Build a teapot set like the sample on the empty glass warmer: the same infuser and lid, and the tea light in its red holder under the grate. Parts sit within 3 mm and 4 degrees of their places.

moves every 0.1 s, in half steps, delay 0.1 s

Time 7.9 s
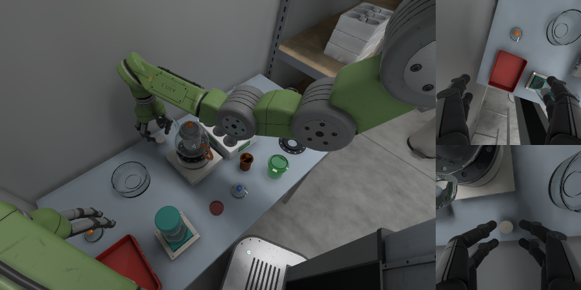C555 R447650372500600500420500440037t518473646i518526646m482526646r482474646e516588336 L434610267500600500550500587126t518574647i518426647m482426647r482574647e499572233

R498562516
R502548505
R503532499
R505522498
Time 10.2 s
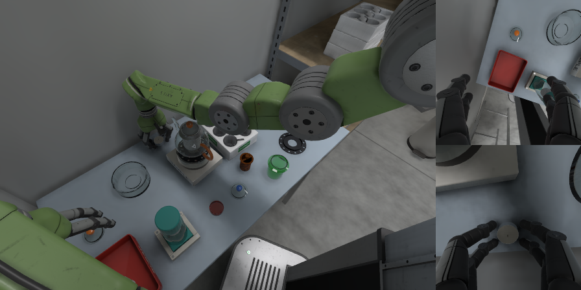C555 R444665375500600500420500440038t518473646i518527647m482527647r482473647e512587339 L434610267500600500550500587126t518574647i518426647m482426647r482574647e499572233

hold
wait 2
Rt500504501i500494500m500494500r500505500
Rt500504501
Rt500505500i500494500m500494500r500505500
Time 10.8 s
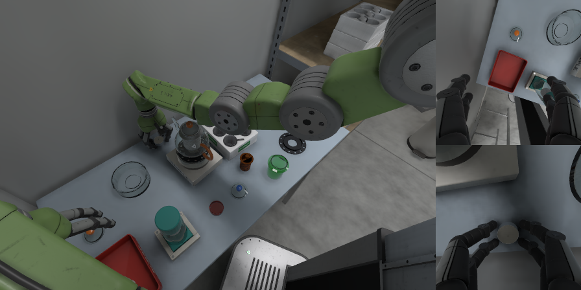C555 R444665375500600500420500440033t518475647i518524647m482524647r482476647e512587339 L434610267500600500550500587126t518574647i518426647m482426647r482574647e499572233

Rt500506500i500494500m500494500r500505500
Rt500506500i500494500m500494500r500505500
Rt500506500i500494500m500494500r500505500
Rt500501499i500493499m500499499r500506499
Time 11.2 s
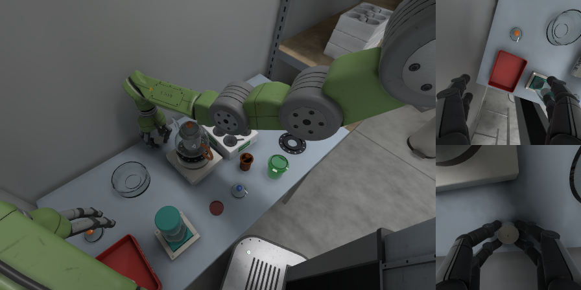C555 R444665375500600500420500440020t518482647i518518647m482518647r482481647e512587339 L434610267500600500550500587126t518574647i518426647m482426647r482574647e499572233

Rt500504498i500494498m500495498r500505498
Rt500505498i500494497m500493497r500505498
hold
R503492499i500495498m500494498
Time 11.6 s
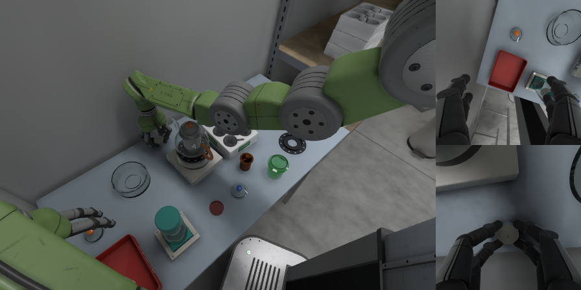C555 R444665375500600500420500440017t519483647i518516647m482516646r482482647e512587339 L434610267500600500550500587126t518574647i518426647m482426647r482574647e499572233

R503480499
R500462494500496500500r500505498
R495444485500490500500
R484438467500484500500
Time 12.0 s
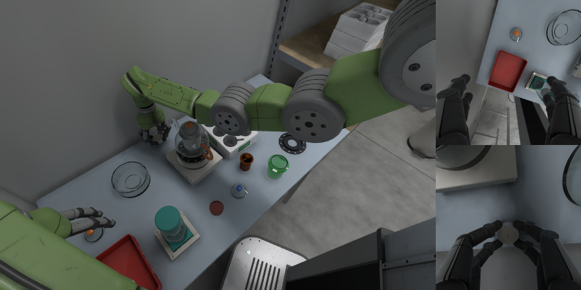C555 R444659374500600500421500438017t519483647i518516647m482516646r482482646e512587338 L434610267500600500550500587126t518574647i518426647m482426647r482574647e499572233

R473448439501478498500
R463458414501474498500
R460462394500468500500
R472462384498464499500
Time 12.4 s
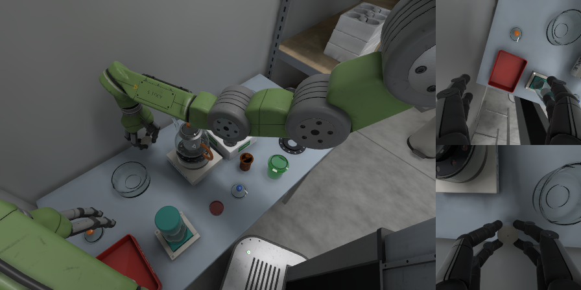C555 R437648357500600500436500423017t519483647i518516647m482516646r482482646e510585330 L434610267500600500550500587126t518574647i518426647m482426647r482574647e499572233

R492462380498462499500
R520462386500460500500
R552464398500458500500
R581464417498458499500
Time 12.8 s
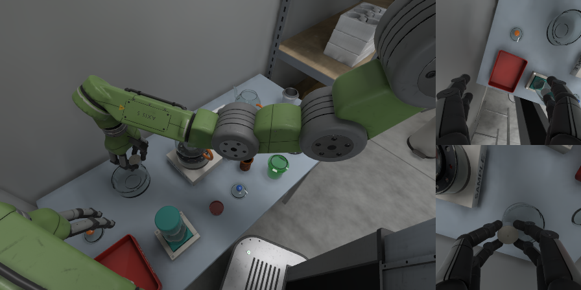C555 R438641335500600501457501410017t519483647i518516647m482516646r482482646e512587321 L434610267500600500550500587126t518574647i518426647m482426647r482574647e499572233

R602464437498458499500
R613464454499456497500
R620466463499456497500
R622466470499458497500
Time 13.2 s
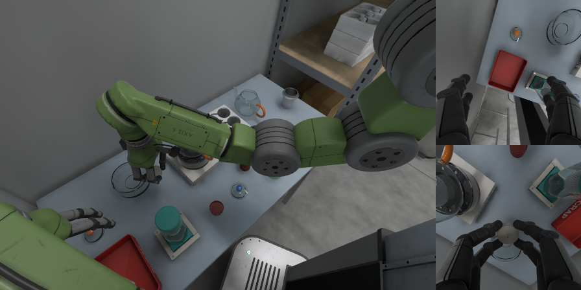C555 R459633322499600500488500401017t519483647i518516647m482516646r482482646e531591314 L434610267500600500550500587126t518574647i518426647m482426647r482574647e499572233

R623466472499458497500
R614472473499462496500e605470485 Le497502501
R603484474499466496500
R587510472501470496500
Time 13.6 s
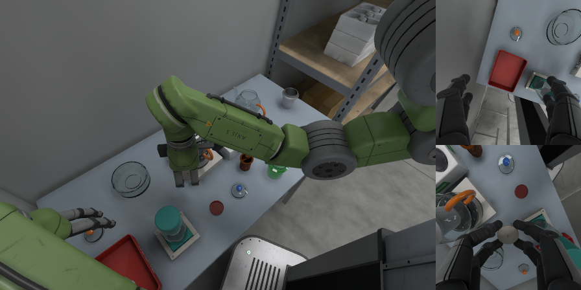C555 R484626317499600500517500401017t519483647i518516647m482516646r482482646e555589310 L434610267500600500550500587126t518574647i518426647m482426647r482574647e499572233

R570542472501474498500
R552568474499476497500
R536588477499474497500
R523586483501478498500
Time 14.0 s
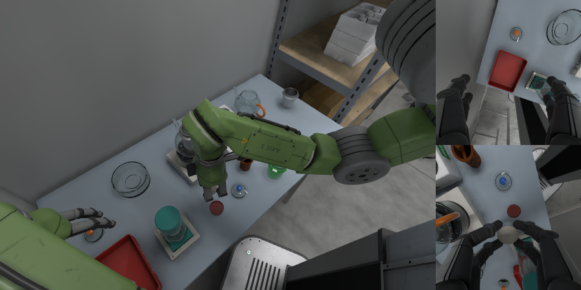C555 R497637311500600500536500407017t519483647i518516647m482516646r482482646e571591309 L434610267500600500550500587126t518574647i518426647m482426647r482574647e499572233

R516564486500484500500
R510536491499492502500
R506516496
hold
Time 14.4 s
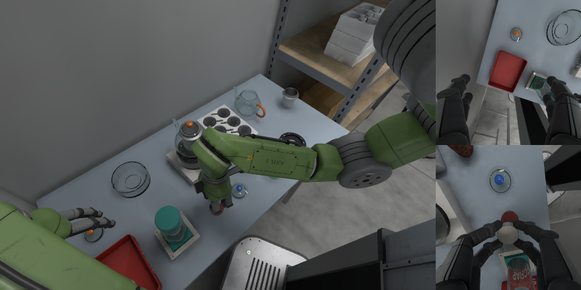C555 R500649309500600500545500411017t519483647i518516647m482516646r482482646e576597309 L434610267500600500550500587126t518574647i518426647m482426647r482574647e499572233

hold
hold
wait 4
R503510497e500514500
R505524498e502516501
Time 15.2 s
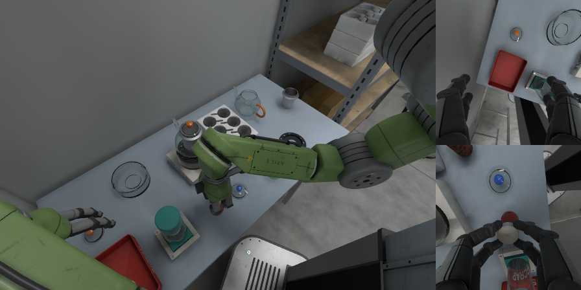C555 R500649309500600500545500411017t519483647i518516647m482516646r482482646e576597309 L434610267500600500550500587126t518574647i518426647m482426647r482574647e499572233

R507540498
R508548496
R505542498
R504530499
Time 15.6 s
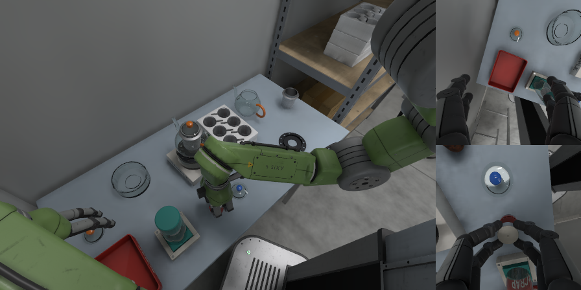C555 R501657308500600500545500411017t519483647i518516647m482516646r482482646e578601310 L434610267500600500550500587126t518574647i518426647m482426647r482574647e499572233

R503520499i501495498m501495499r501505498
R503514499
hold
hold
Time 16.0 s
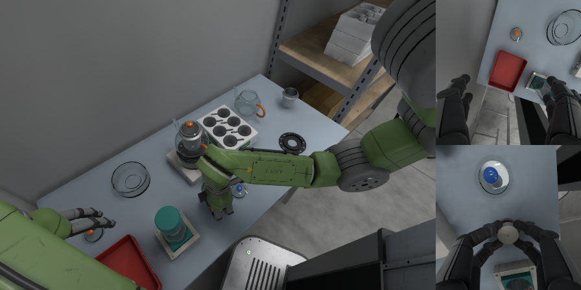C555 R501662308500600500545500411017t519483647i518516647m482516647r482482646e578602310 L434610267500600500550500587126t518574647i518426647m482426647r482574647e499572233

hold
Rt500502499i500497499m500497499r500503499
Rt500499500i500500501m500499500r500501500
Ri500501500m500501500r500499500
Rt500498500i500502500m500502500r500498500
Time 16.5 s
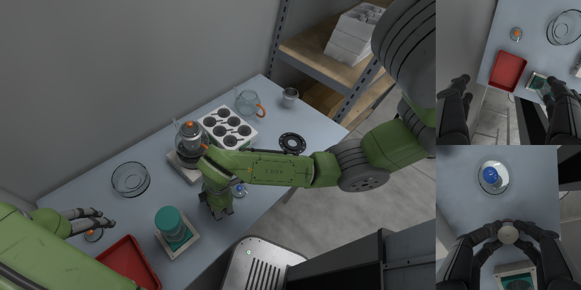C555 R501662308500600500545500411018t519483647i518517647m482517647r482482646e578602310 L434610267500600500550500587126t518574647i518426647m482426647r482574647e499572233

Rt500498500i500502499m500503500r500498500
Rt500497500i500503500m500503500r500497500
Rt500492500i500509500m500509500r500492500
Rt500489500i500512500m500512500r500489500
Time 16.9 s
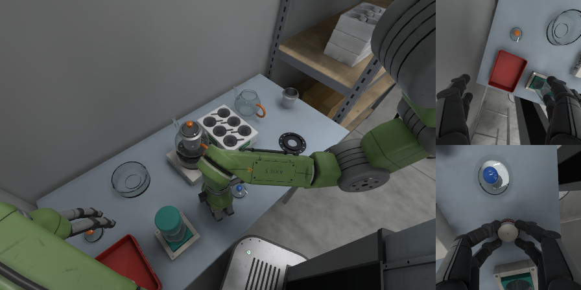C555 R501662308500600500545500411025t519479647i518520647m482520647r482479646e578602310 L434610267500600500550500587126t518574647i518426647m482426647r482574647e499572233

Rr500492500
hold
Rr500498500
hold
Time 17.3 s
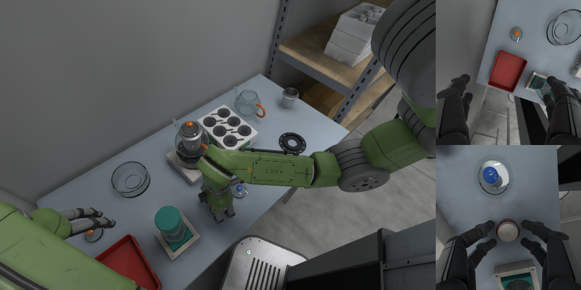C555 R501662308500600500545500411046t519469647i518531647m482531647r482470647e578602310 L434610267500600500550500587126t518574647i518426647m482426647r482574647e499572233

R500502500
R500508500
R500512500
R501512503
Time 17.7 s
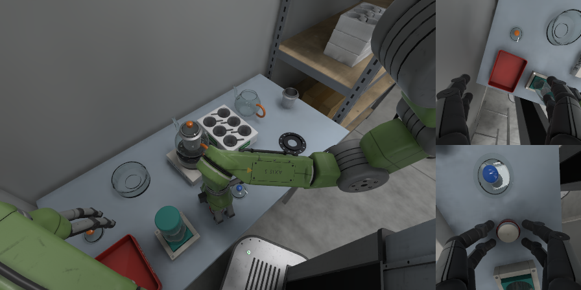C555 R501663308500600500545500411046t519469647i518531647m482531647r482469647e578603310 L434610267500600500550500587126t518574647i518426647m482426647r482574647e499572233

R501508503
R500504500
hold
hold
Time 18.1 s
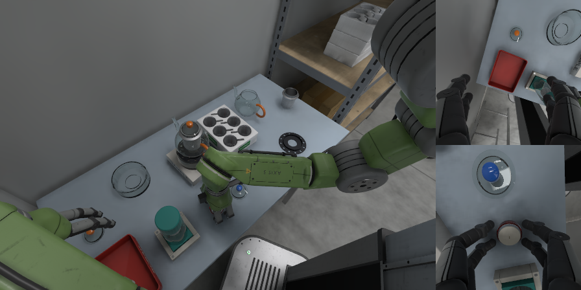C555 R501665309500600500545500411046t519469647i518531647m482531647r482469647e578603309 L434610267500600500550500587126t518574647i518426647m482426647r482574647e499572233

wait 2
Rt500505500i500495500m500494500r500505500
hold
Rt500505500i500495500m500494500r500505500
Rt500505500i500495500m500494500r500505500
Rt500505500i500495500m500494500r500505500
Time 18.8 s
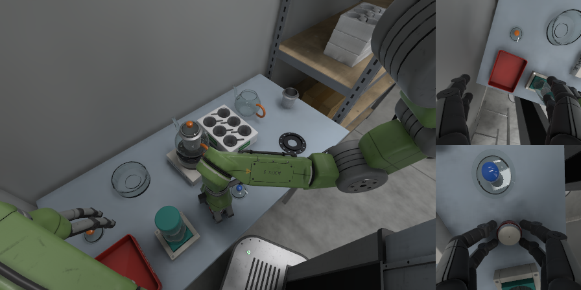C555 R501665309500600500545500411035t519474647i518526647m482525647r482474647e578603309 L434610267500600500550500587126t518574647i518426647m482426647r482574647e499572233

Rt500505500i500495500m500494500r500505500
Rt499500500i500495500m500499499r500505500
Rt500503499i500496499m500495498r500503499
Rt500506498i500493498m500491497r500506498
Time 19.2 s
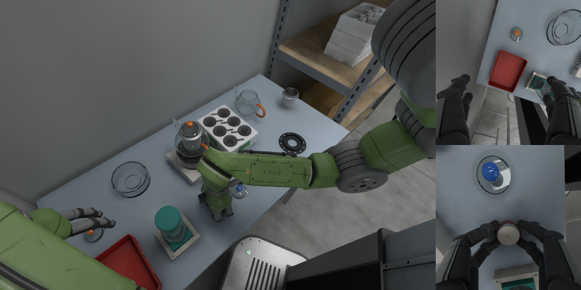C555 R501665309500600500545500411030t519477647i518523647m482522647r482478647e578603309 L434610267500600500550500587126t518574647i518426647m482426647r482574647e499572233

hold
R503492499i500494498r500506498
R503482499m500493498
R498460499
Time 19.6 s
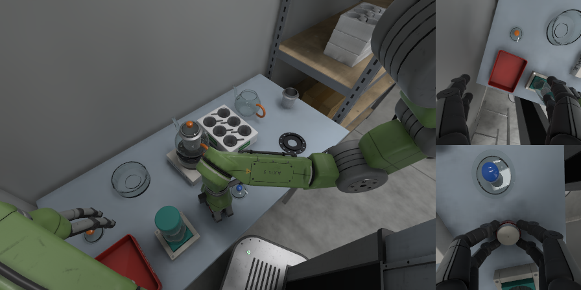C555 R501664309500600500545500411028t519478647i518522647m482521647r482478646e578603309 L434610267500600500550500587126t518574647i518426647m482426647r482574647e499572233

R490434503
R473414509
R449402518
R428402523
